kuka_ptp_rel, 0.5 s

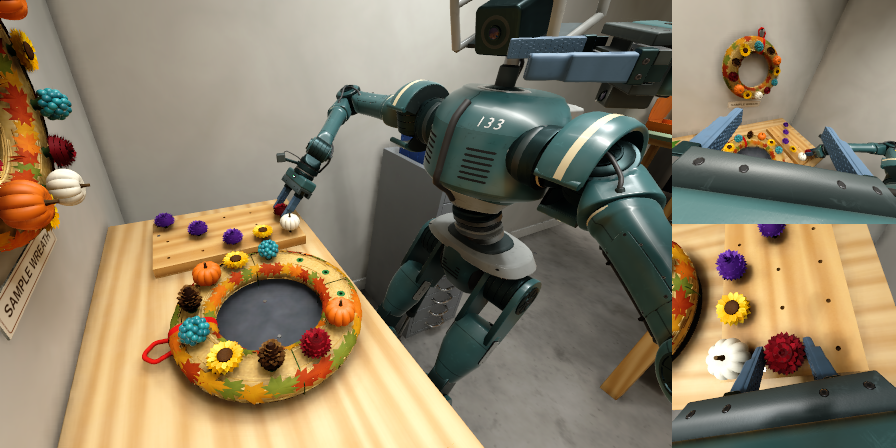R joints 74 89 -99 133 -140 49 59, 404 -335 33, 59 5 -81, 8 -100 0, 52. L joints 53 50 25 140 -82 86 33, 309 218 470, 71 -70 -7, -70 -71 12, 110. Torso joints 413. Base. Camera 649 443 473, -42 -75 -51, -89 46 5

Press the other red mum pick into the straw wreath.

R: PTP_REL {A1 7.07, A2 -3.40, A3 10.12, A4 5.70, A5 13.56, A6 14.63, A7 -1.30}
R: GRIP(42.4)
L: PTP_REL {A1 -0.04, A2 -0.03, A3 -0.13, A4 -0.05, A5 -0.11, A6 -0.05, A7 -0.07}
